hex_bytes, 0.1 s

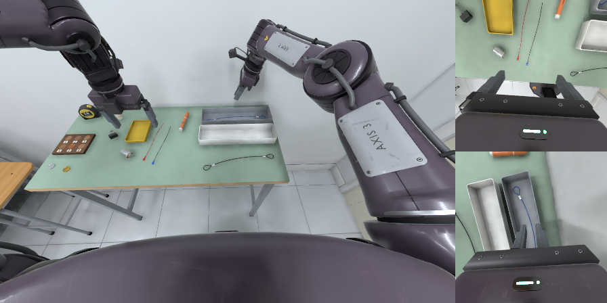R 43 416 586, -37 93 3, 9 0 100, 18. L -294 352 348, 0 100 0, 100 0 3, 110. Camera 1346, 0 83 56, 100 0 0

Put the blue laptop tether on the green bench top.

7E17FC862800800800D58800800871800800800000
